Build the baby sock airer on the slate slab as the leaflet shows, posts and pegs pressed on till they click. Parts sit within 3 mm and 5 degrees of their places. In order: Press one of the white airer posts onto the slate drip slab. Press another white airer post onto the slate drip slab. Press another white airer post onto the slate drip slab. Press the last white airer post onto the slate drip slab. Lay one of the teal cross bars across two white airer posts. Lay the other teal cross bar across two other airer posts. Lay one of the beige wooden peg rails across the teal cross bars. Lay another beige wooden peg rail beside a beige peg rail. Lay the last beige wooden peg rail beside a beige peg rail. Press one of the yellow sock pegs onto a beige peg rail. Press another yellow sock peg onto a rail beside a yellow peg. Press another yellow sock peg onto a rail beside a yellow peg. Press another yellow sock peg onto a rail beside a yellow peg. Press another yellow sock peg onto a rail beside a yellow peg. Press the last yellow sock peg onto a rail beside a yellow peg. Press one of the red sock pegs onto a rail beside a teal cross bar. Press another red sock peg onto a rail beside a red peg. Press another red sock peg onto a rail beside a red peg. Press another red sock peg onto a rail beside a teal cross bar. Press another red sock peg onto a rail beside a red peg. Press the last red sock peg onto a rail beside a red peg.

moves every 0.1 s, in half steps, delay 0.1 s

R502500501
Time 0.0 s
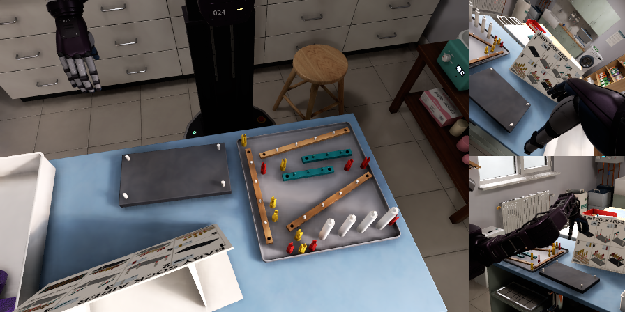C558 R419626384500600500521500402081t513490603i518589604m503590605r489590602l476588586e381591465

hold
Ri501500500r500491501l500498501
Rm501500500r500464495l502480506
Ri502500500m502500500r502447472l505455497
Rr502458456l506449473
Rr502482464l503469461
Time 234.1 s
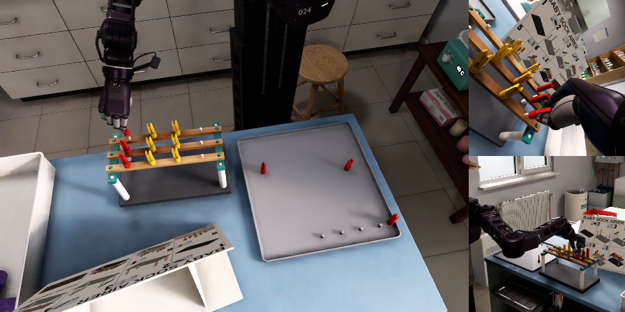C558 R427656370474596494507495400000t513530605i514546606m506538554r491535548l482535544e430619462

hold
R503500497
hold
hold
hold
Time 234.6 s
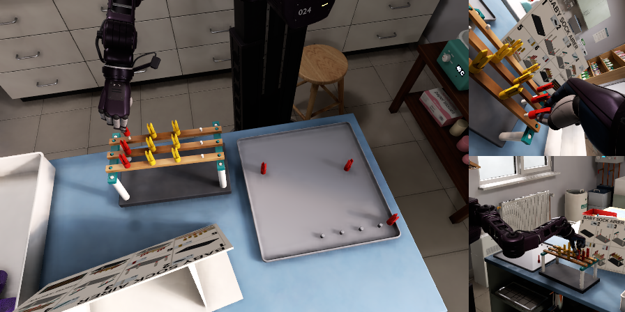C558 R427656369474596494507495400000t513530604i514546606m506538554r491535548l482535544e430619462

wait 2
R505502498498500499500
R505506498
R503508499
R502510501
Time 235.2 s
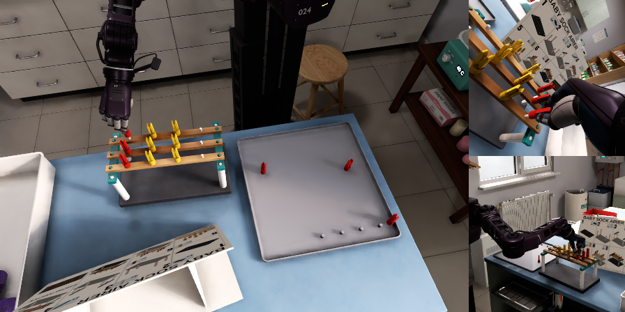C558 R427657369475597493507495400000t513530604i514546606m506538554r491535548l482535544e430620462

R503512499
R504512500e502512496
R503510499
R503512499
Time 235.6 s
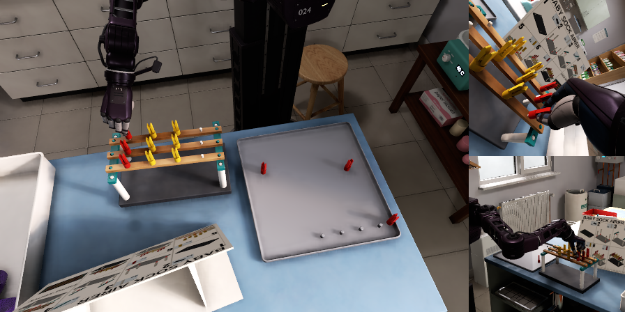C558 R427659369475597493507495400000t513530604i514546606m506538554r491535548l482535544e431621462

R503512499
R503512499
R503512499
R503514499
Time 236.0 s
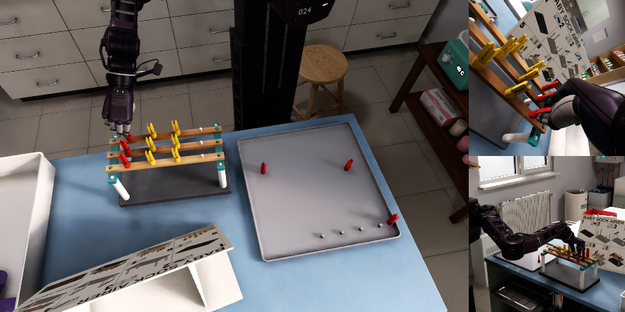C558 R427661369474596493507494400000t513530604i514546606m506538554r491535548l482535544e431622462

R503518499
R501518498
R500520500
R500522500
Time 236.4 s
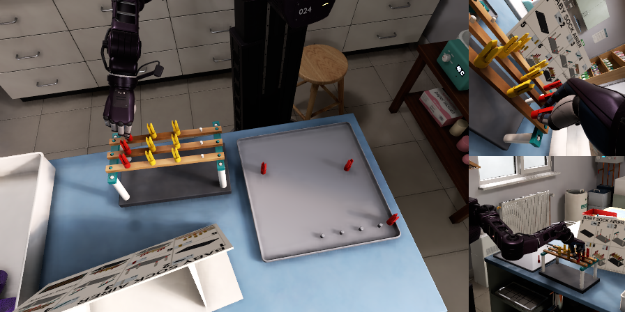C558 R428662369474596492507494400000t512531604i513546606m506538554r491535548l482535544e431622462

R502502496500500500500t501507498i501490497
R499500497503500499500
hold
R502504501
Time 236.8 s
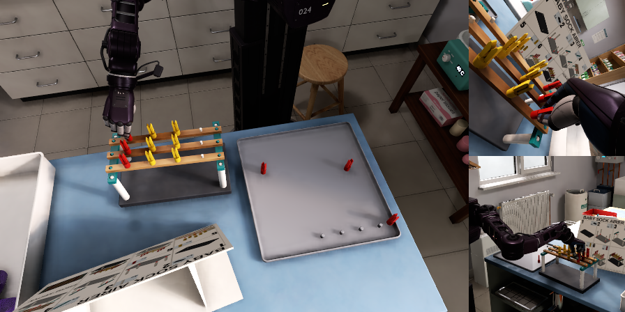C558 R427662369475597493507494400000t512530604i514545606m506538554r491535548l482535544e431621462

Rt501509498i501492497
hold
Rt501508498
R502502501t501504499i501496499
R502500501t500499500i500499500
R502498501t500497500i500502500
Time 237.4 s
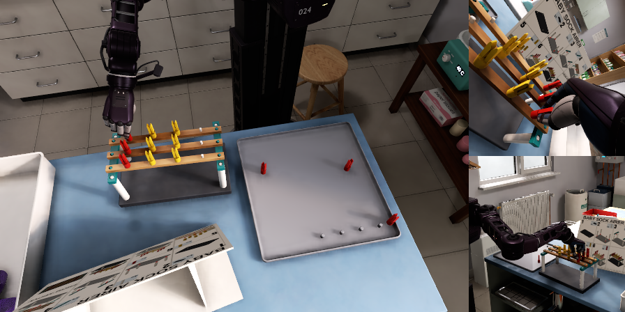C558 R428662369475596493507494400000t512530605i513547606m506538554r491535548l482535544e431621462

R503496499t500495500i500504500
R503492499t500490500i499512499m500499502r500500502l500500501
R503486499t501493500i499510499m500501503l500500503
R507472499500498500500t501497500i499506499m500499505r500498503
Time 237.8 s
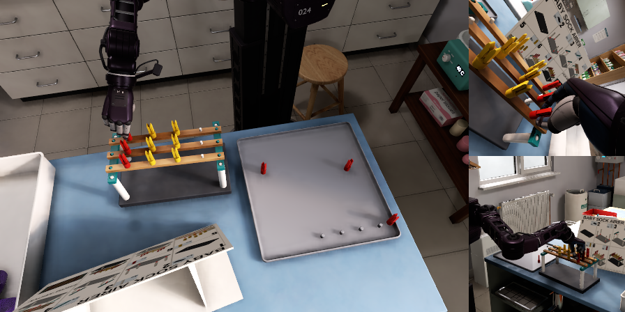C558 R427661369475597493507494400013t512521605i513556605m506537556r491535550l482535545e431621462

R512456498i500501500r500498503l500498504
R531442493500492500500t500501500m500500502r500499503
R555436486500484500500m500500502l500500501e495486476
R584442478502476501500r500500502l501500501e493492465
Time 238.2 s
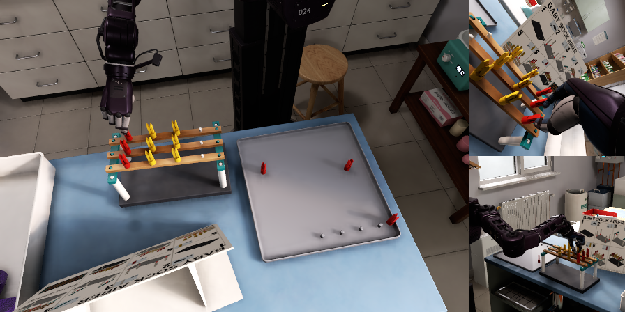C558 R432651368476597491512494401013t512522605i513557605m506537560r491533553l482533549e430618460

R606456472502470501500
R619474468500466500500m499500502
R624488466500464500500r500501501l500500501
R626500467500462500500
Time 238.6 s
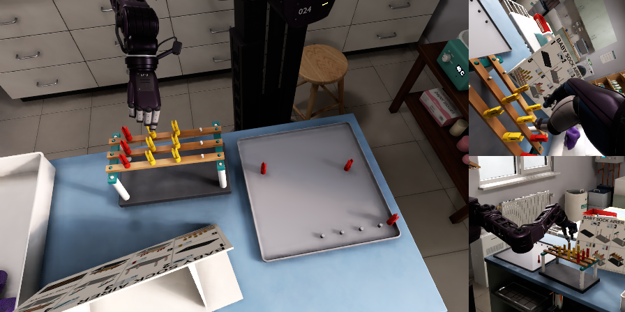C558 R453645363477596487532495406013t512522605i513557605m505536562r491533555l482533549e429615450

R625506469500462500500e502494421
R627514470501464498500e507496414
R625516469501464498500
R623520468501464498500
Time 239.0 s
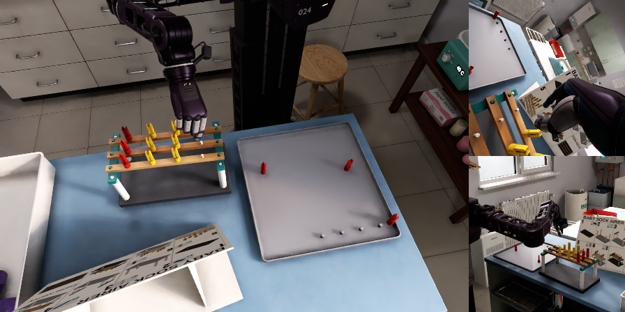C558 R477647356481597482554495416013t512522605i513557605m505536562r491534555l482533550e429614434

R622522470500464500500
R622526470500464500500
R621526469500464500500
R620530471500464500500
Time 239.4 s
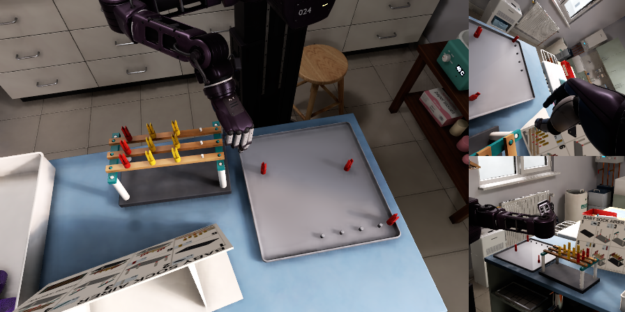C558 R500651350485597479573496431013t512522605i513557605m505536562r491534555l482533550e435611414

R620530471500466500500
R617532472498466499500
R620534471499464497500e569500409
R618536470498464499500e574500414
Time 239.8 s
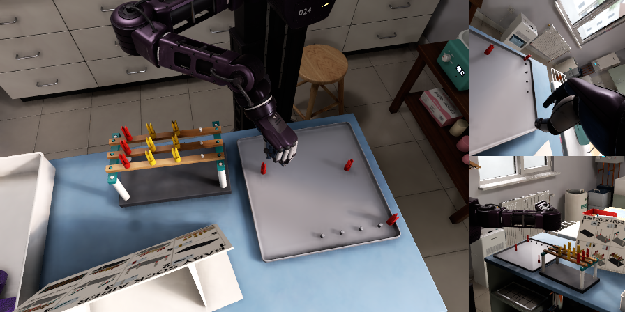C558 R522658344491597476586496450013t512522605i513557605m505536562r491534555l482533550e447611396

R618536470500466500500e583500419
R616538470500466500500
R615538471500466500500
R615540471498466499500
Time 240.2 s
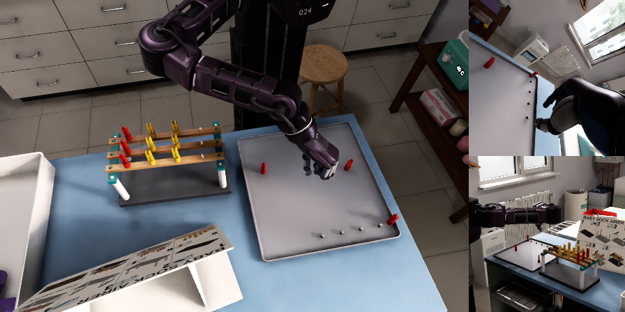C558 R545665338496597475596496471013t512522605i513557605m505536562r491534555l482533550e464612381

R613542472498466499500
R613544471498466499500
R613546471498466499500
R611546472498468499500
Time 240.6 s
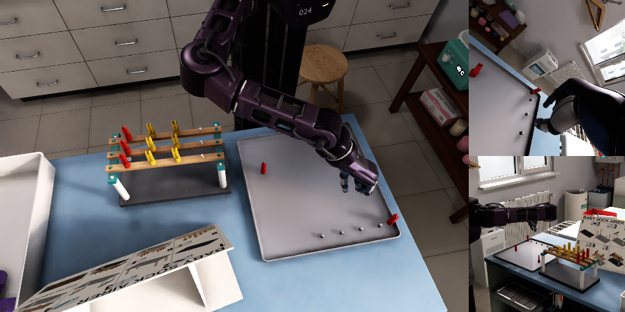C558 R567674332502597475600497493013t512522605i513557605m505536562r491534555l482533550e485617372

R606546472498468499500
R595546474498472499500
R580544479498476499500
R558538485498484499500
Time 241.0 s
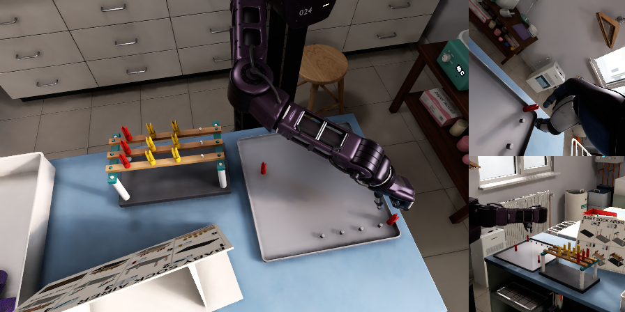C558 R586683327506597476599497513013t512522605i513557605m505536562r491534555l482533550e508627370

R538532492498488499500
R519520497
R507510499
hold
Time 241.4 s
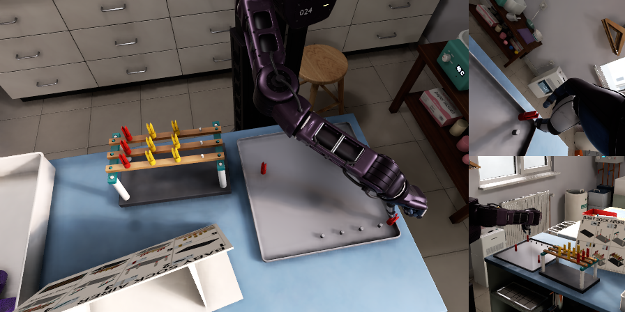C558 R591687326508597476598496518013t512522605i513557605m505536562r491534555l482533550e516631372

hold
R501498503500500500500
hold
R501502503t500506500i500495500
R498522504
R498538504499502497500t500506500i500494500
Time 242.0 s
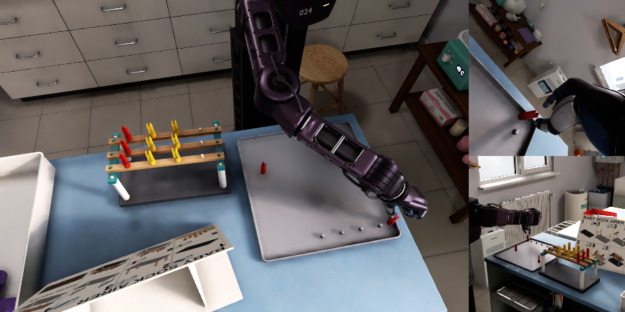C558 R591688326508597476598496518009t512524605i513555606m505536562r491534555l482533550e517632372

R498540504t500505500i500494500
R501528503t500505500i500494500
R501514503t500505500i501494500
R501506503t500501500
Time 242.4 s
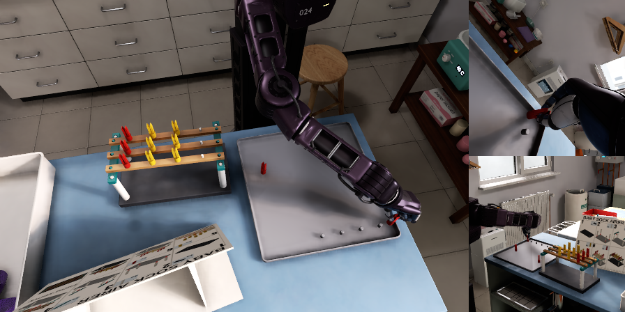C558 R591695326509597475598495517000t512530605i513548606m505537563r491534555l482533550e518636374

Rt501505498i501494498m500500499r500500499l500500499
Rt501509496i501491496m501500497r500500497l500500498
Rt501509497i501492497l501500498
Rt501510497i501491497m500500497r500500498l501500498
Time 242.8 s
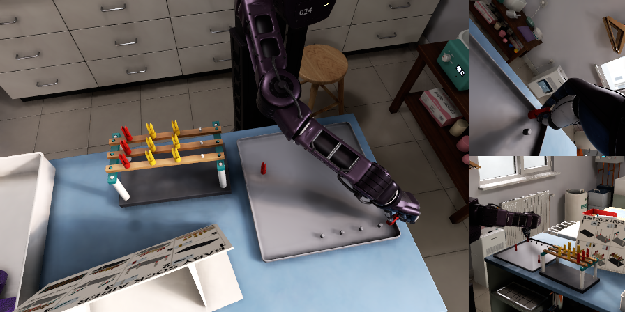C558 R591695326509596475598495517000t512531604i513547606m505537561r491534554l482533549e518636374

Rm500500497r500500498l501500498
Rr500500498l500500498
hold
R500498504i502490497m500500497r500500498l500500498
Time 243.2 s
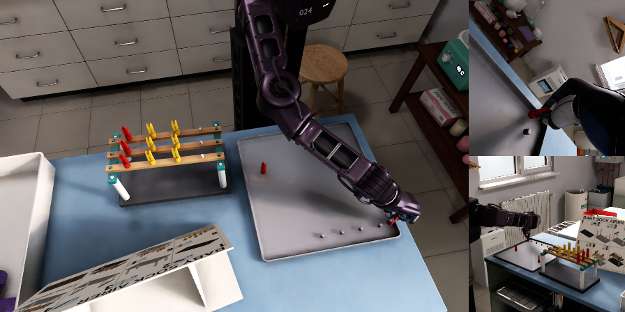C558 R591695326509596475598495517000t512531604i513547606m505537557r492534551l482533546e518636374

hold
R498498504
hold
hold
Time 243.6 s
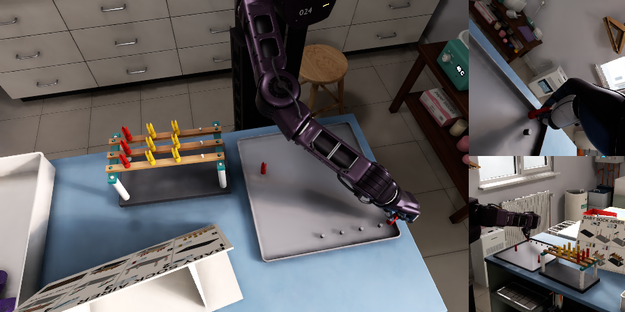C558 R591695326509596475598495517000t512531604i514547606m505537555r492534550l482533545e517636374

R501498503
R501488503t502509498m500501499r500501499l500501499
R501474503e492480493
R501458503e485468490
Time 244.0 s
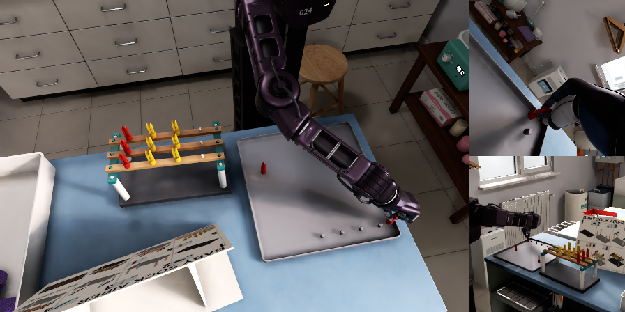C558 R591694326509596475598495517000t512531605i514547606m505537554r492534549l482534544e517634373

R501446503
R500444504
R499448502
R501462503
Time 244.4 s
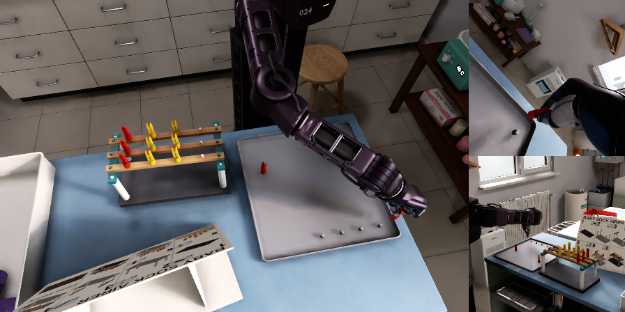C558 R591685326509596475598495517000t512531605i514547606m505538554r492535549l482534544e513628371

R501474503
hold
R501494503
hold
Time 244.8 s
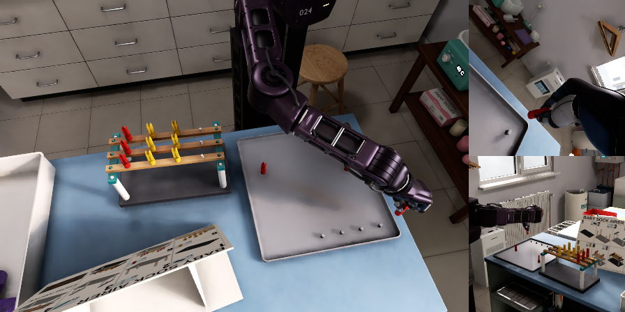C558 R591680326509596475598495517000t512531605i514547606m505538554r492535549l482534544e513626371

Rt503509497r500501499
hold
B500500497
B499498487
